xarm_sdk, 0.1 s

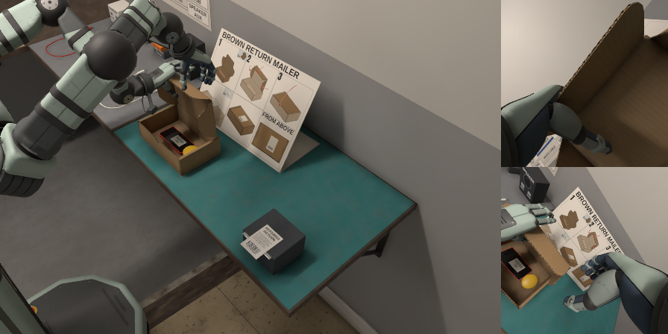R 564 -114 1165, -15 -1 -99, 99 9 -15, 53, tips 13 6 105, 18 72 105, 3 73 105, -11 73 103. L 623 40 1058, 74 0 -68, -68 0 -74, 81, tips 13 10 103, 17 -90 104, 3 -90 105, -11 -90 102. Base. Camera 21 -966 1868, 46 53 -72, 76 -65 1
right.set_servo_cartesian([563.8, -113.7, 1165.4, -171.6, -0.1, 95.2])
right.set_gripper_position(564)
right.move_thumb(12.8, 6.4, 104.6)
right.move_index(17.9, 72.2, 105.2)
right.move_middle(3.4, 72.6, 105.3)
right.move_ring(-10.6, 73.4, 102.6)
left.set_servo_cartesian([623.2, 39.9, 1057.9, -132.6, 0.0, -89.7])
left.set_gripper_position(850)
left.move_thumb(12.6, 10.3, 103.0)
left.move_index(17.2, -89.5, 104.0)
left.move_middle(3.4, -90.1, 105.4)
left.move_ring(-10.5, -89.9, 102.2)
base.move(0.0, 0.0, 0.0)

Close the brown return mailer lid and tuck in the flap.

right.set_servo_cartesian([572.2, -109.3, 1161.0, -170.8, -0.2, 94.7])
right.set_gripper_position(566)
right.move_thumb(13.0, 6.0, 104.6)
right.move_index(17.9, 72.4, 105.2)
right.move_middle(3.2, 73.1, 105.4)
right.move_ring(-10.7, 73.2, 102.6)
left.set_servo_cartesian([623.3, 39.5, 1035.6, -126.3, -0.3, -89.7])
left.move_thumb(12.1, 10.3, 102.9)
left.move_index(17.2, -89.6, 104.2)
left.move_middle(4.1, -90.5, 105.4)
left.move_ring(-10.6, -90.1, 102.1)
